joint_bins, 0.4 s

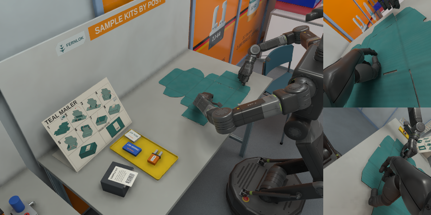R joints 71 62 -92 105 118 -51 -71, 362 -187 23, -1 11 -99, -10 99 11, 29, tips 16 16 107, 16 78 107, 6 43 74, -10 40 66, -22 39 59. L joints 68 45 -94 86 129 -30 -69, 479 103 -12, 8 -29 -96, -26 92 -30, 0, tips 32 -78 94, 29 -112 120, 6 -41 64, -10 -37 59, -22 -38 54. Torso joints 327. Base. Camera -64 1311 1125, 45 -60 -66, -81 -58 -2

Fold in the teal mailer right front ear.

124 127 127 129 126 135 130 79 128 128 128 128 128 128 128 128 128 128 128 128 128 128 128 128 128 128 128 128 128 128 0 128 128 128 128 127 129 128 128 128 128 128 128 128 128 128 128 128 128 128
